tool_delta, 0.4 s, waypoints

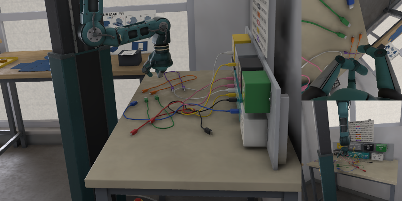R -6 443 1577, -18 76 62, -21 -65 73, 38, tips 0 29 107, 23 13 152, -22 13 153. Base. Camera 554, -2 33 94, 100 7 0

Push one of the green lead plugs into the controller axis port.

R503440583501493509501t500500500i501500500m500500500 B500500500
